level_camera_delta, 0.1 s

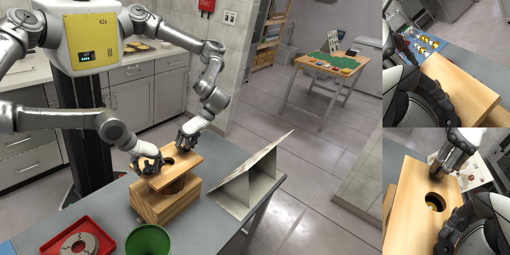R -96 613 623, -1 100 -1, 94 1 33, 34, tips 14 25 134, 26 76 135, 7 76 135, -11 45 65. L 45 611 768, 1 100 1, 84 -2 54, 32, tips 15 -27 134, 25 -75 135, 7 -76 135, -11 -46 65. Base. Camera 865, 6 56 83, 100 -10 0

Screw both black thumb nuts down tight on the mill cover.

R501498498502456500499t501500500i500500500m500501500r500499505 L500501501499455500501t500501500i500499500m500500500r500502505 B500500500
